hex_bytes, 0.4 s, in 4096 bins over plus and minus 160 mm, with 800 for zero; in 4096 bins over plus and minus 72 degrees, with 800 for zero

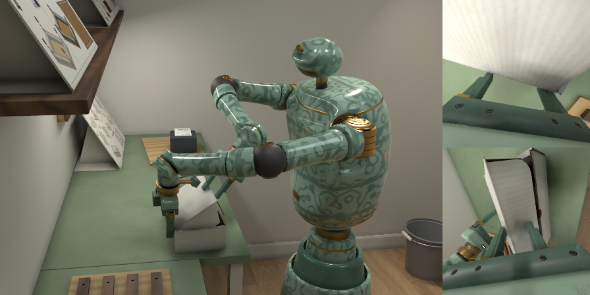R -17 622 1356, -58 80 -14, 78 59 18, 43. L -150 700 1286, -6 98 20, 22 21 -95, 91. Base. Camera 766, 1 33 94, 100 -2 0

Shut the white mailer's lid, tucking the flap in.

8068C18B58C57FF8019C98047FE8008008008002C1800800800
